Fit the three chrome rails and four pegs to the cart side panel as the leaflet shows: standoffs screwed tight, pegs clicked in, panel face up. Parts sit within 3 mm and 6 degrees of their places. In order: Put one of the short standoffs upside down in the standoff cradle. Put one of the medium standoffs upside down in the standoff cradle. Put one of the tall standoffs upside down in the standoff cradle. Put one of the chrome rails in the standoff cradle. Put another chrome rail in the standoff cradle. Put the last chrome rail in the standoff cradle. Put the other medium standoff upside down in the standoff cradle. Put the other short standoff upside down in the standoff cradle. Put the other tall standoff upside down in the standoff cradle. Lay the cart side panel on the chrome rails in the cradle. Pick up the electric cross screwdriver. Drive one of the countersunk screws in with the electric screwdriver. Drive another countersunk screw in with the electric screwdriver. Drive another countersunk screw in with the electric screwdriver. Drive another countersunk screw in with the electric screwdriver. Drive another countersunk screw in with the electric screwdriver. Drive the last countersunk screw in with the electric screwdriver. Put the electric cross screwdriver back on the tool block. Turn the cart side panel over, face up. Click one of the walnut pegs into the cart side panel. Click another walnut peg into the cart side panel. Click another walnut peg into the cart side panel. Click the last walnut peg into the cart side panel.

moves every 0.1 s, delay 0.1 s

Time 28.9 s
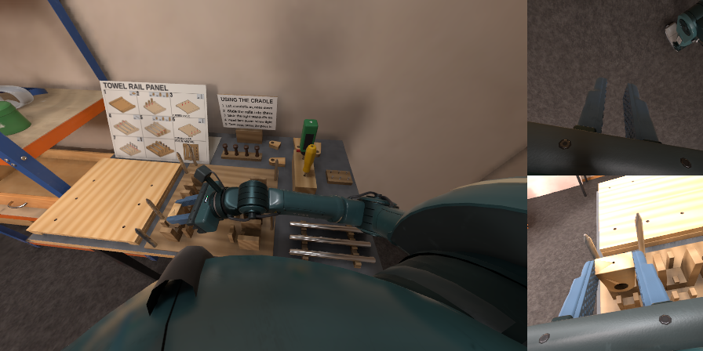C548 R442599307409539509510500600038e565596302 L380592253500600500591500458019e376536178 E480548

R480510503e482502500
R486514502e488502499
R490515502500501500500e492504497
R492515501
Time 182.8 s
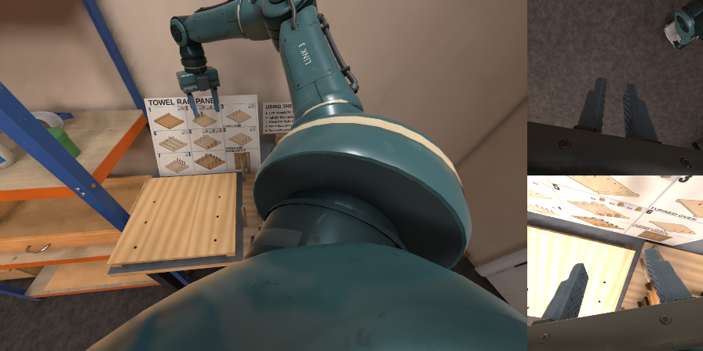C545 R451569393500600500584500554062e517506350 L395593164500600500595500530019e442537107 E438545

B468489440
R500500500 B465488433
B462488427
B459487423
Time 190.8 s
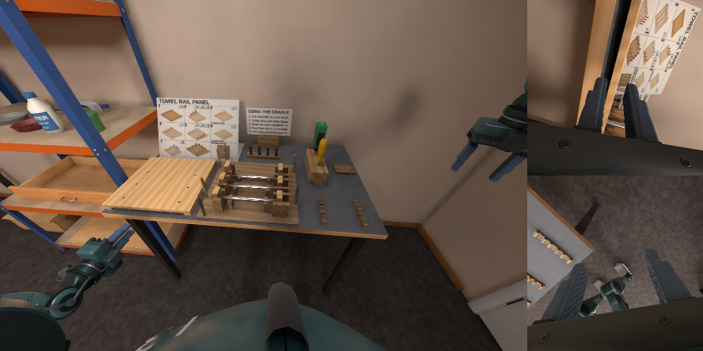C540 R634571337500600500583500444062e618508264 L389627333508514599501401514019e369553247 E505540

L501502520
L502503524
L502503521
L501502513
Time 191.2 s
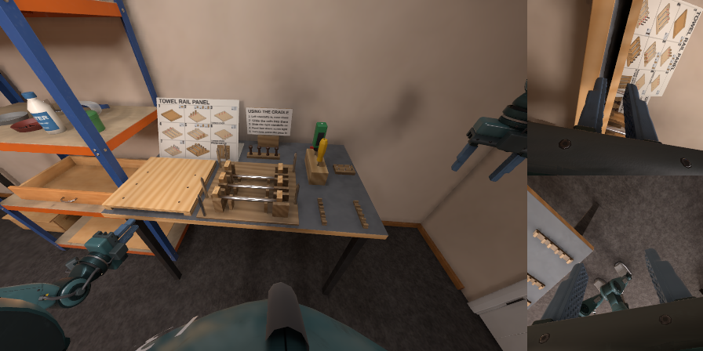C540 R634571337500600500583500444062e618508264 L389628340508514599501401514019e370557250 E505540

hold
hold
hold
L501499506500501501500
L501499513
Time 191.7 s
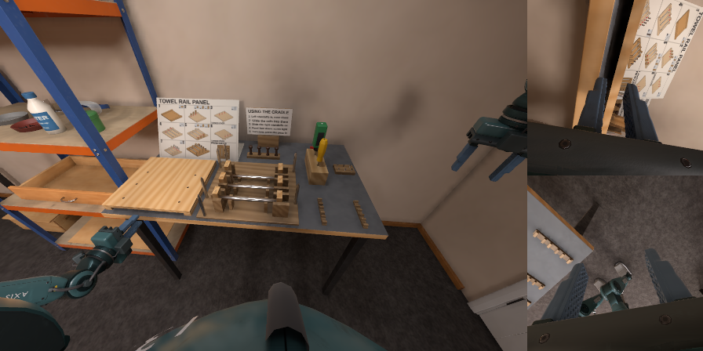C540 R634571337500600500583500444062e618508264 L389628343508514599501401514019e370558250 E505540

L502500519e503510503
L502500520
L502501519501500500500
L502500519502500500500
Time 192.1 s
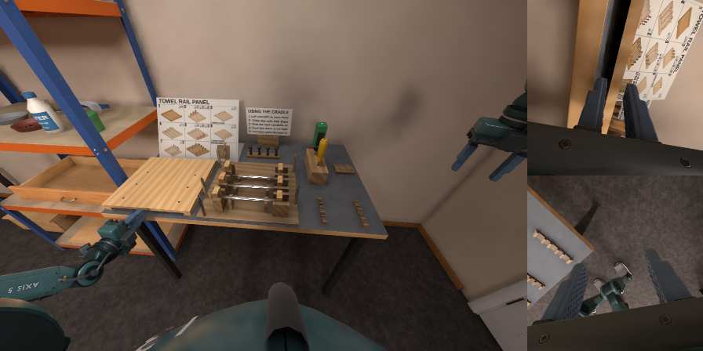C540 R634571337500600500583500444062e618508264 L390628350509514599502401514019e372562252 E505540

L502500517503500500500
L501500514505500500500
L501500511506500499500
L501499509505500499500
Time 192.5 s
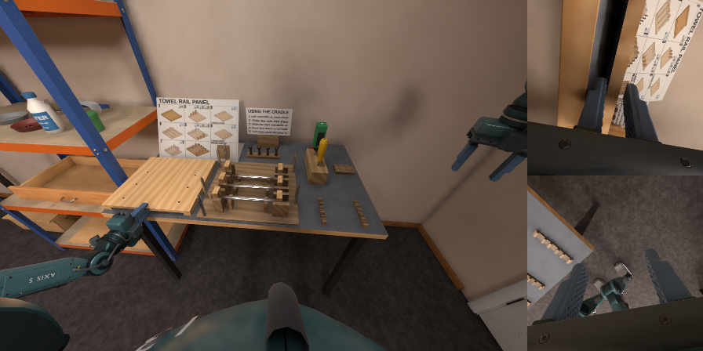C540 R634571337500600500583500444062e618508264 L391628357509508599502400508019e374567255 E505540

L500499506503500500500
hold
hold
L500500499500499500480
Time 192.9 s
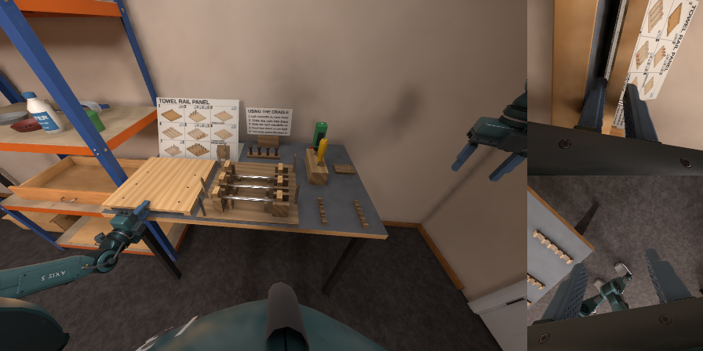C540 R634571337500600500583500444062e618508264 L391628359509504600501400504019e375569256 E505540

hold
L500500500500500500500
hold
L500499498
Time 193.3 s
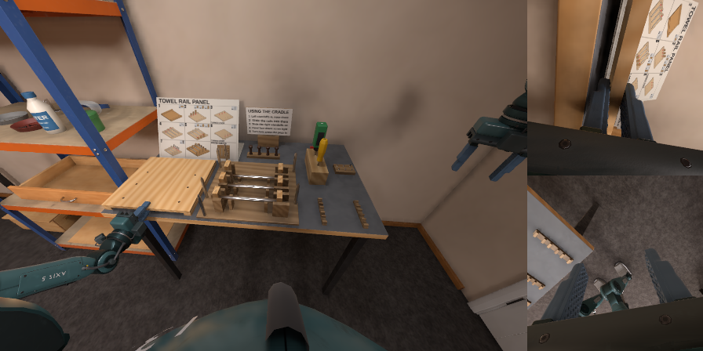C540 R634571337500600500583500444062e618508264 L391628359508504600501400504013e375569256 E505540

L499499487500500500500
L497500473500500500500
L496500463501500499500
L496499461501500499500
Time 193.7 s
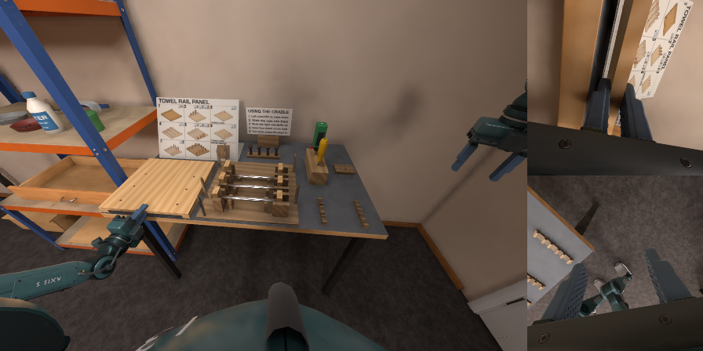C540 R634571337500600500583500444062e618508264 L390628352508502600501400502012e373566252 E505540

L496499464501500499500
L497499470500500499514
L499499483500500499508
hold
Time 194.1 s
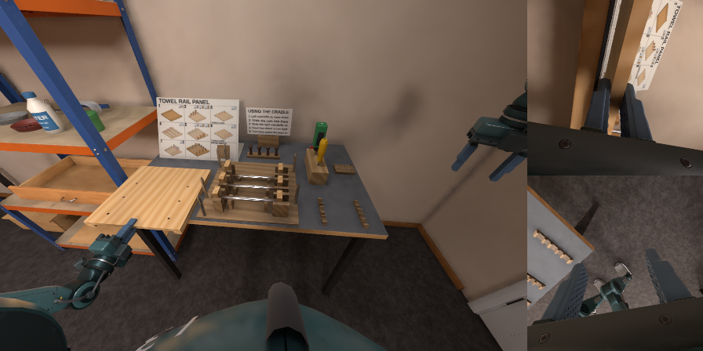C540 R634571337500600500583500444062e618508264 L389628338508499600500400499020e371562249 E505540

hold
L500501502
L500500509
L501500518
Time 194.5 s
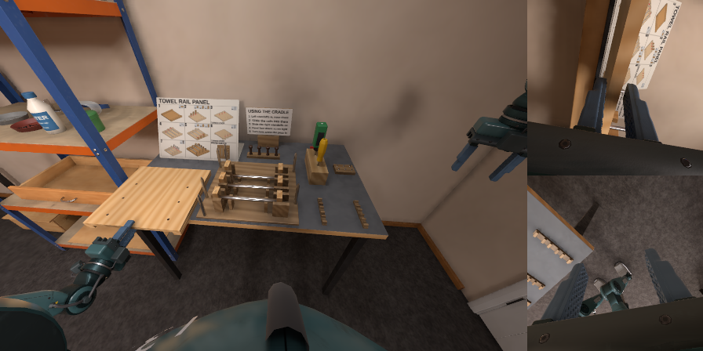C540 R634571337500600500583500444062e618508264 L389628338509500600500400500020e371563249 E505540

L503501525
L503501526
L502500524
L502500519
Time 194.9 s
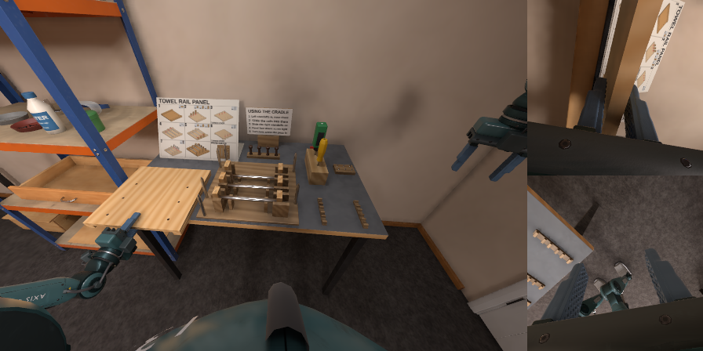C540 R634571337500600500583500444062e618508264 L390628348509500600500400500020e373567252 E505540

L501501511
hold
L500500500
L501500500500500500480
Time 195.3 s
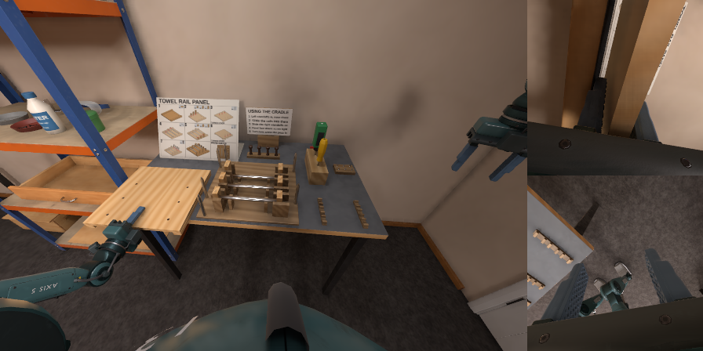C540 R634571337500600500583500444062e618508264 L390628352508500600500400500020e374568253 E505540

L500500500
hold
hold
hold
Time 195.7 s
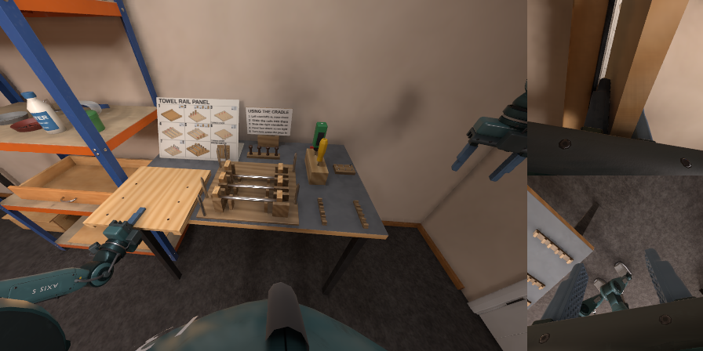C540 R634571337500600500583500444062e618508264 L390628352508499600501400499012e374569253 E505540

hold
hold
hold
L499498500
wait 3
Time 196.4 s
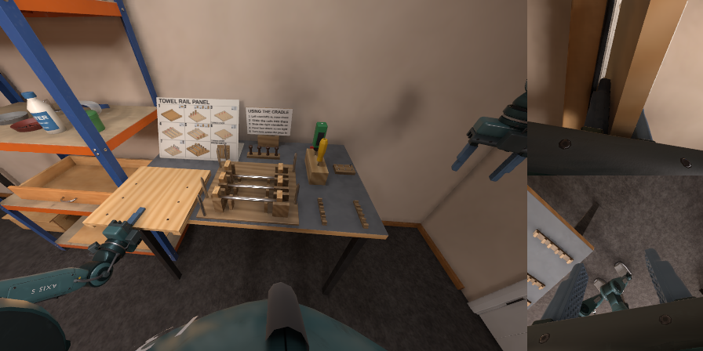C540 R634571337500600500583500444062e618508264 L390628352509499600501400499012e374568253 E505540

L500486504
L501472509
L501458514
L501450516
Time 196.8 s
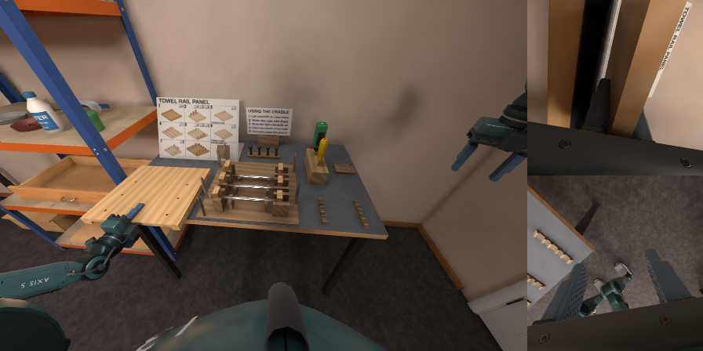C540 R634571337500600500583500444062e619508264 L390620355508506599500400506012e372561252 E505540

L501446516
L503449515
L510452514507500499500
L519458513
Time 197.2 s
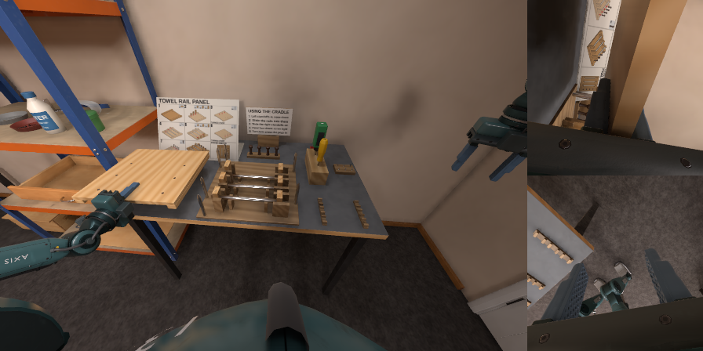C540 R634571337500600500583500444062e619508264 L392600361508504600499400504012e369552250 E505540

L536472509
L551486505
L560495502e509524518
L560494503e511524521
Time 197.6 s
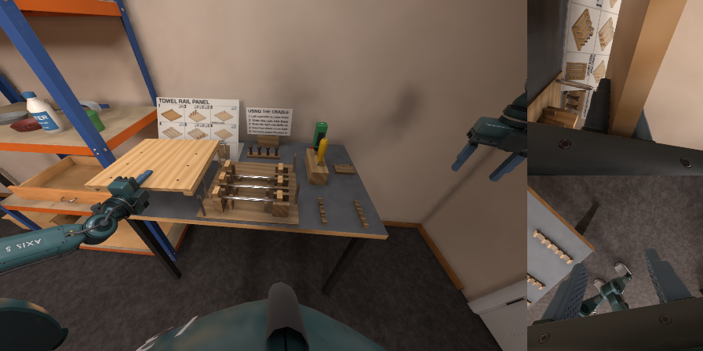C540 R634571337500600500583500444062e619508264 L410595364507503600499400503012e371557254 E505540

L559494503
L560495502
L559496501505501500500
L559495502506502499500
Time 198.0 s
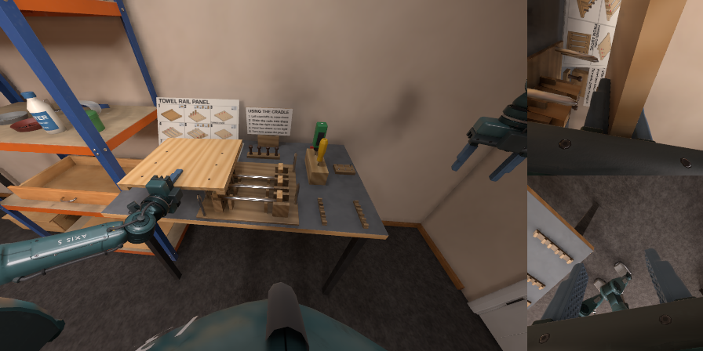C540 R634571337500600500583500444062e619508264 L435595365507503600500400503012e378569264 E505540

L559495502
L559495502e533529527
L559496501e537527528
L558495502e540526525
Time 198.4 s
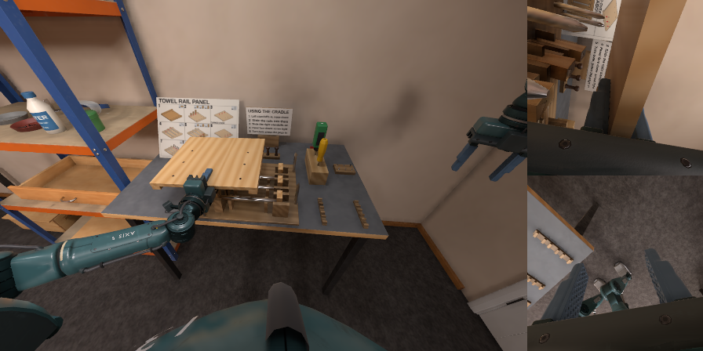C540 R634571337500600500583500444062e618508264 L460595367507502600499400502012e392581276 E505540

L557496501e542524522
L553496501e542520519
L544496500e536515515
L531496500505501500500e526509510
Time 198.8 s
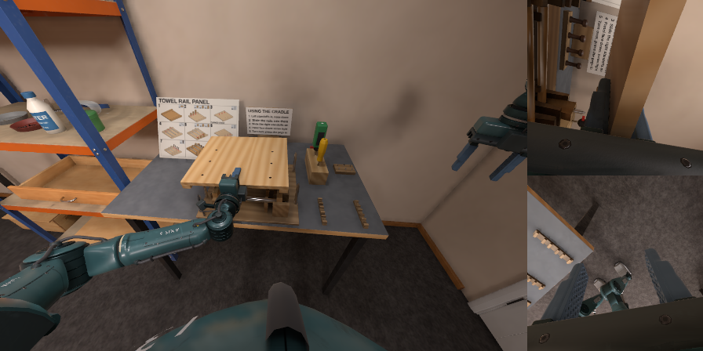C540 R634571337500600500583500444062e618508264 L482595368508502600499400502012e408589284 E505540

L516496500
hold
hold
L499496499505500499500
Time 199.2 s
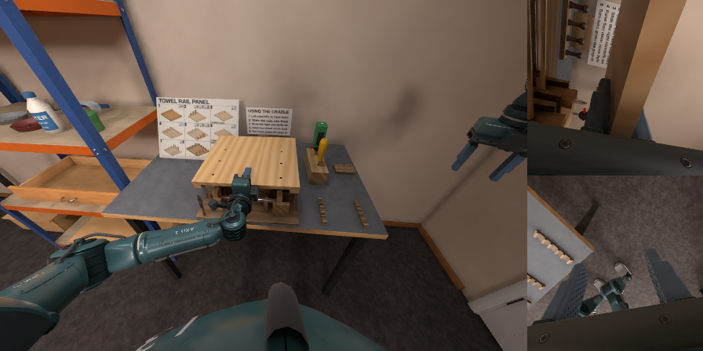C540 R634571337500600500583500444062e618508264 L486595368508501600500400501012e412590286 E505540

hold
L500496500505500500500
L500496500505500500500
hold
